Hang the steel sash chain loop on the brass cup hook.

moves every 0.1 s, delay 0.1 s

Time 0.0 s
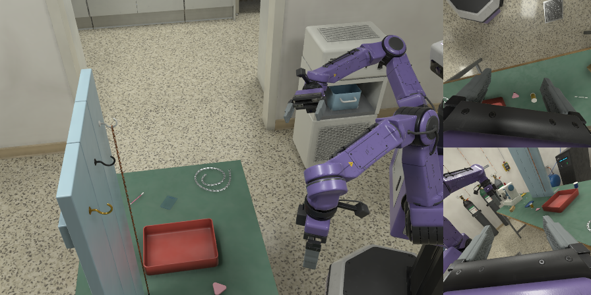C540 R561707525463507407414535537094e655695615 L551714404500600500472500404094e615665457

hold
L498502506501498499500
L496505515502495498494
L492508527503490496500
L489511537505486494497
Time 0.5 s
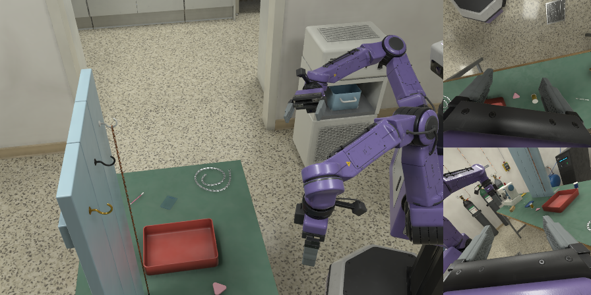C540 R561707525463507407414535537094e655695615 L549716409502600502477502403088e615665458

L486514544506483493500
L485515547507482492496e492503500
L486515547507481492500e493501497
L486514547508480492497e492501496
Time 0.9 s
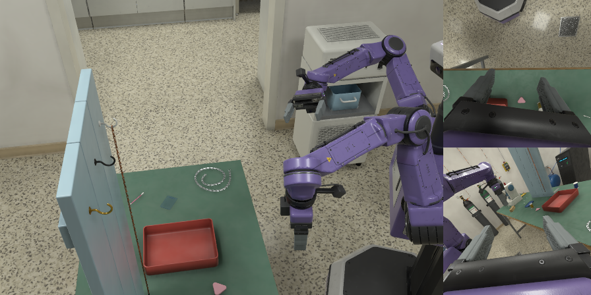C540 R561707525463507407414535537094e655695615 L545720422509599509496509401081e613667460

L486513546508480492500e490503498
L486513545508480492496e488504500
L486513545508481492500e488505500
L486513544508480492497
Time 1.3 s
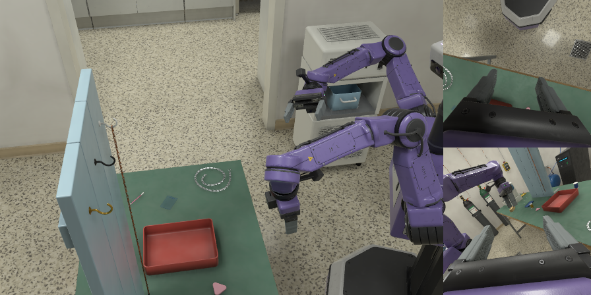C540 R561707525463507407414535537094e655695615 L540725439515597521521517404074e609668459

L486512543508480492500
L486512542508480492497
L486512542508481493500
L486512542508481493497
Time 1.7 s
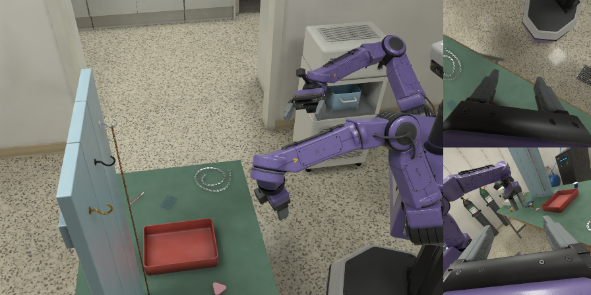C540 R561707525463507407414535537094e655695615 L534730456518592535548523415068e604670459

L486512542508480492500
L486511542508480492497
L485511541507480492500
L485511541507480492497
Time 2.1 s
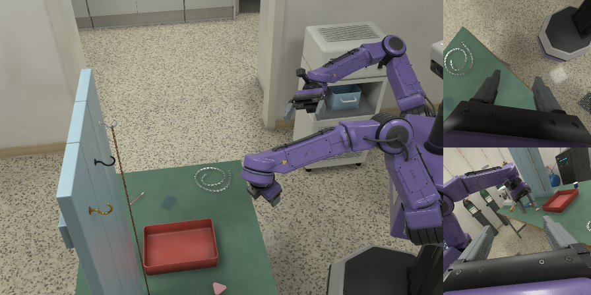C540 R561707525463507407414535537094e655695615 L529734470517587547569523431062e601671459

L485511542508480492500
L484512542508480493496e492504497
L484511542508480493500e492503497
L484512542507480493497e492504498
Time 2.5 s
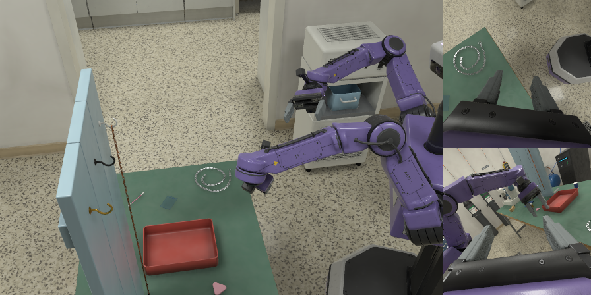C540 R561707525463507407414535537094e655695615 L524738484513581557584522449055e598673459

L484512542507480492500e492506502
L483512543507480492496e491507500
L482512544508480492500e490508502
L482512544508480493497e491509504
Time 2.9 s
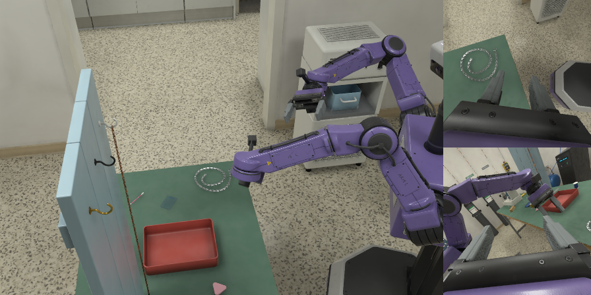C540 R561707525463507407414535537094e655695615 L518742499507575565595515472048e595675459

L481513545508480493500e491510507
L481513547507480493496e490511506
L481513546507480493500e489512506
L482512544506481493500e489512505
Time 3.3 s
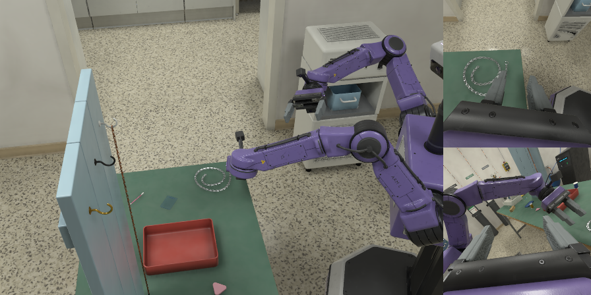C540 R561707525463507407414535537094e655695615 L511748517496568573600506500041e590680461

L484510536506485495500e490512505
L488508528504488496500e493510505
L492505517503493498500e496507505
Le499503503
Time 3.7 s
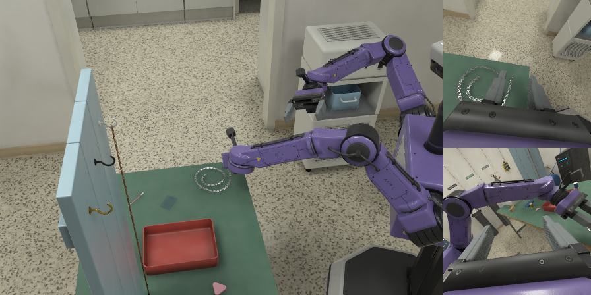C540 R561707525463507407414535537094e655695615 L506751528488565575599500516041e587684463

hold
hold
L498509502500500501489
L496519505500501501475
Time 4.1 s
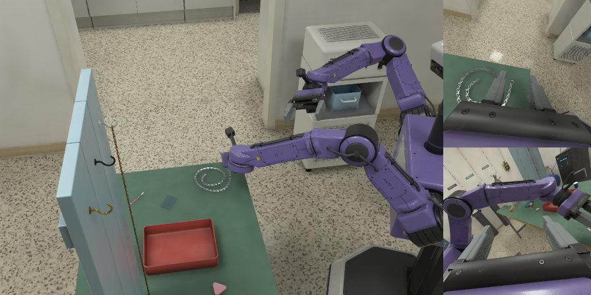C540 R561707525463507407414535537094e655695615 L506751529488564576599500516031e587685464

L494529508
L493531509500502500500
L495528507
L497522504
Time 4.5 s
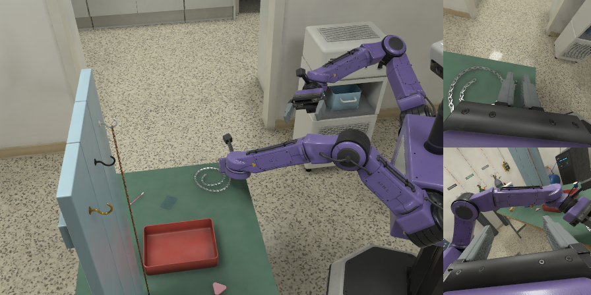C540 R561707525463507407414535537094e655695615 L503762532489564576599500514016e582691465

L499516501
L499512500500500501497
L500508500
hold
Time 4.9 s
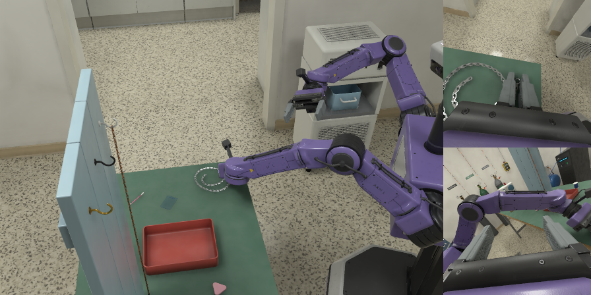C540 R561707525463507407414535537094e655695615 L503767532489564576599501514013e580694465

hold
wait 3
L500502500500500500487
hold
hold
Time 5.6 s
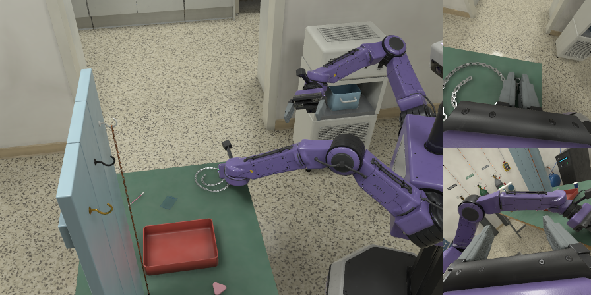C540 R561707525463507407414535537094e655695615 L503767532489564576599501514013e580694465

hold
hold
L500504498499500499500
L499500498
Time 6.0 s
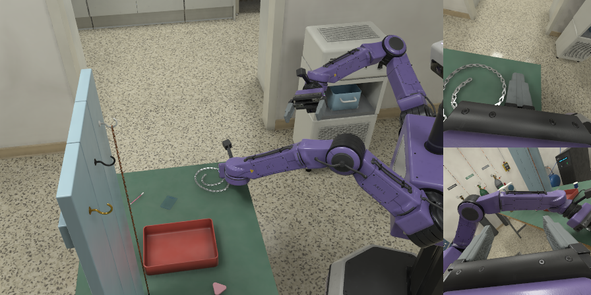C540 R561707525463507407414535537094e655695615 L503766532488563576599501514000e580693465

L498492496
L497483495
L497473495e507490499
L498469494e508489499
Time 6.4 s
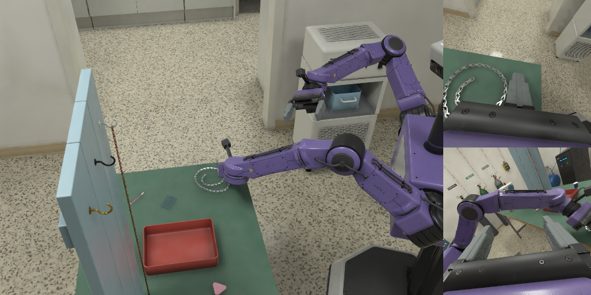C540 R560707525463507407414535537094e655695615 L502764531489564576599500514000e580693464

L498468493500499500500
L497465490500498500500
L496459486500496500500
L497451482499495500500
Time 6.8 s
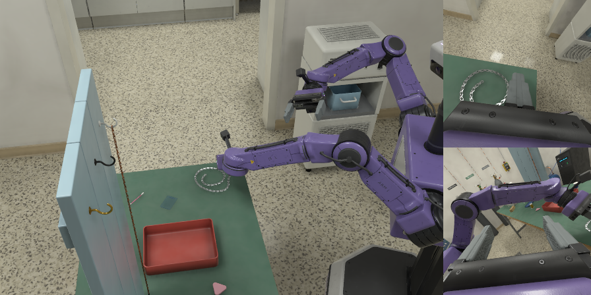C540 R561707525463507407414535537094e655695615 L502753529488564576599501515000e583688463

L497445480499494499500e517478492
L497443476499494499500e518479491
L498444473499493499500
L499447468499491499500
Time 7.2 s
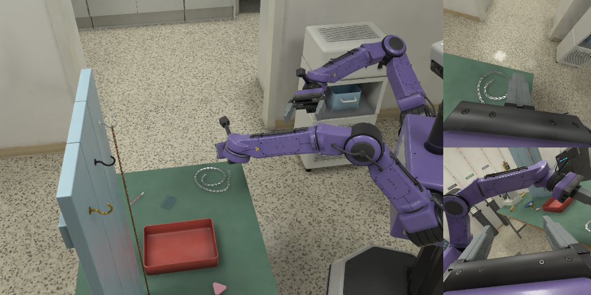C540 R561707525463507407414535537094e655695615 L500732521482565574597500523000e591678459

L501449464499490499500
L503453459499489499500
L504457456498488499500e526480489
L505461452498487499500e526482490
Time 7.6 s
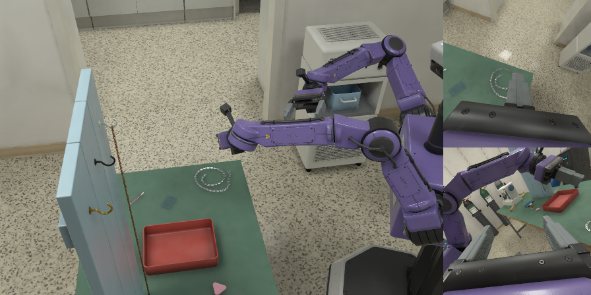C540 R561707525463507407414535537094e655695615 L501714508474566570594500535000e599671454

L506464450498487499500e526484490
L507467449498488499500e524486487
L507471451498489499500e521488488
L507477456498490499500
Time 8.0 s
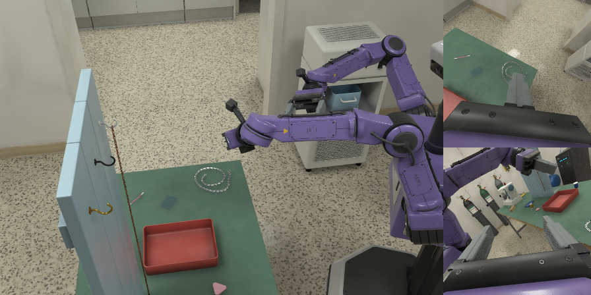C540 R561707525463507407414535537094e655695615 L503701490464568564587499550000e608665450

L506483463499492499500
L505487468499493499500
L505489470499494500500
L504490472499495500500
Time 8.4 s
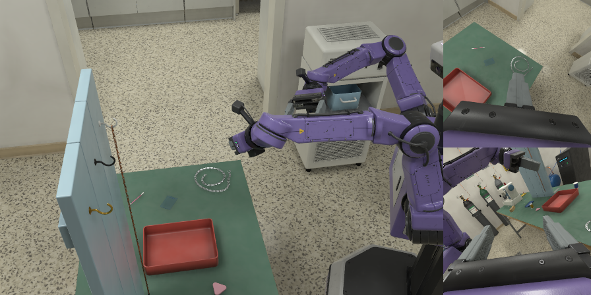C540 R561707525463507407414535537094e655695615 L506695477458569559581499558000e613663447

L504492476499496500500
L503494483499497499500
hold
L500499498500499500500
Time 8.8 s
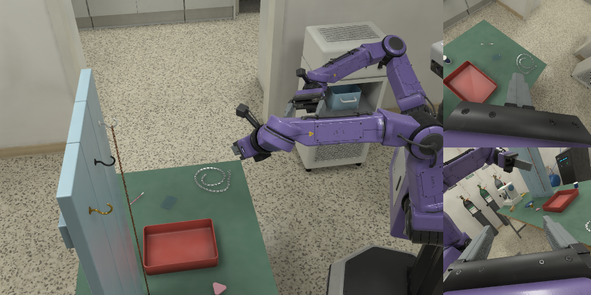C540 R561707525463507407414535537094e655695615 L507692469456570556578500562000e615662445

hold
L500500500
hold
L500504504500501500500
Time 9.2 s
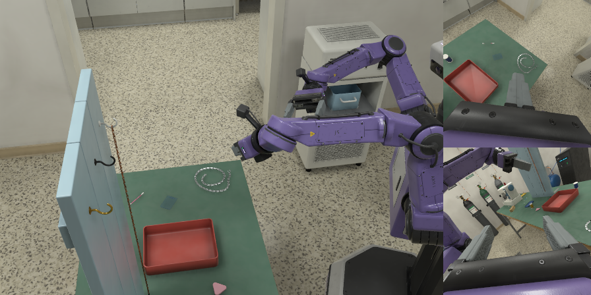C540 R561707525463507407414535537094e655695615 L507692468455569556578500563000e615662445

L500510512500503500500
L499521523500507500510e493503508
L498531533501510500506e489505510
L498538541502512501508
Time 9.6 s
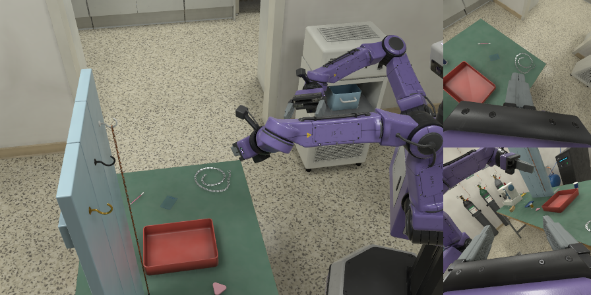C540 R561707525463507407414535537094e655695615 L507696473458569558581500559010e614662446

L498541545502513501500
L498543546502513501500
L498543547502514501500
L498543547502514501504e475515512
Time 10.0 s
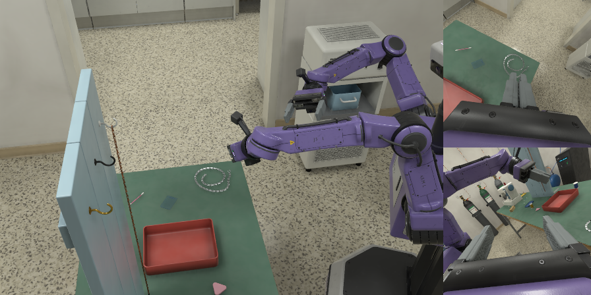C540 R561707525463507407414535537094e655695615 L506711489467568566589499545006e608665449

L498543547502514501500
L498543546502513501500
L498543547502514501500
L498543545502513501503
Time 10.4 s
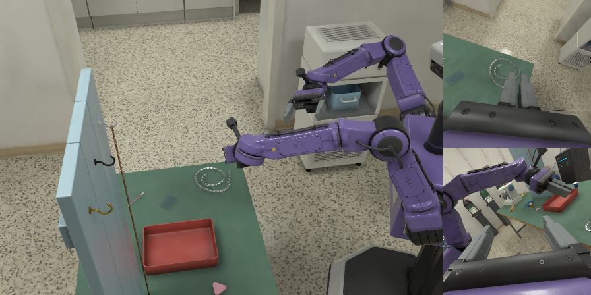C540 R561707525463507407414535537094e655695615 L505727506478566572596500529010e599671453

L498544542501512501500
L499544537501509501500e476526516
L499544531501507500500e479526516
L499543524501504500500e483524514
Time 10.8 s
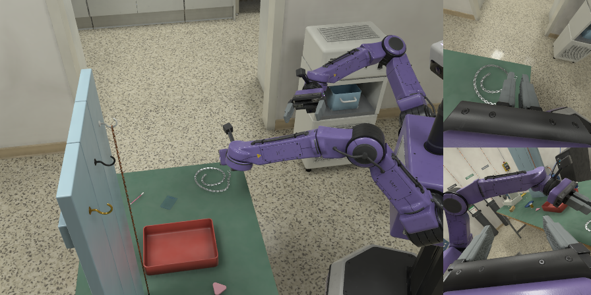C540 R561707525463507407414535537094e655695615 L504742521488565575599500515013e589680457

L499543518e485521511
L499538513e489518509
L500531510
L500520506
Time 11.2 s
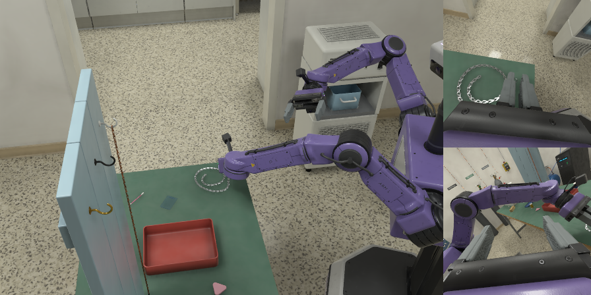C540 R561707525463507407414535537094e655695615 L504757527491565576599500513013e583688462

hold
hold
hold
hold
L500500500
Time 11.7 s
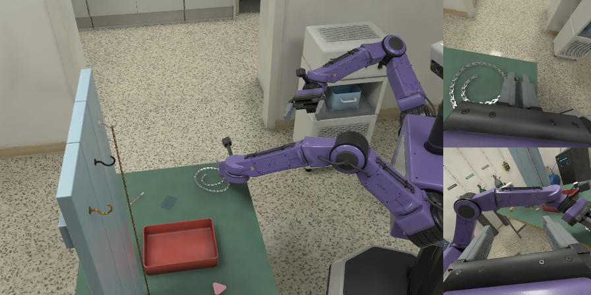C540 R561707525463507407414535537094e655695615 L504761528490564576599500513013e582690463

L500503501
L499508504
L499512505
L499513505
L500512502
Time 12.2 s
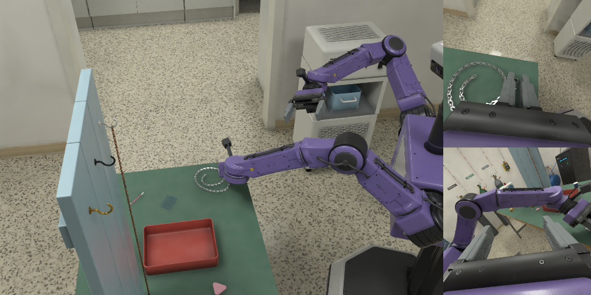C540 R561707525463507407414535537094e655695615 L503764529490565576599500513013e580692464

L500509501501500501500
L500507500
hold
hold
